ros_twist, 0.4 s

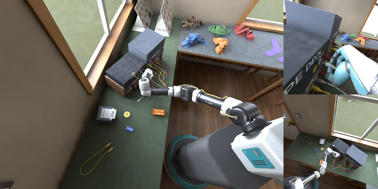R 245 -809 147, -4 -54 -84, -81 -47 34, 1, tips 18 34 107, 19 56 109, 7 45 62, -10 43 56, -22 42 51. Base. Camera 577 -194 1054, -22 -43 -88, -91 40 3

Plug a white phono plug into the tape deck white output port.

twist: {linear: {x: -0.001, y: 0.001, z: 0.000}, angular: {x: 0.00, y: 0.00, z: 0.00}}
gripper: {position: 0.000}
thumb: {thumb_x: 0.000, thumb_y: 0.000, thumb_z: 0.000}
index: {index_x: 0.000, index_y: 0.000, index_z: 0.000}
middle: {middle_x: 0.000, middle_y: 0.000, middle_z: 0.000}
ring: {ring_x: 0.000, ring_y: 0.000, ring_z: 0.000}
little: {little_x: 0.000, little_y: 0.000, little_z: 0.000}
cmd_vel: {linear: {x: 0.000, y: 0.000}, angular: {z: 0.000}}
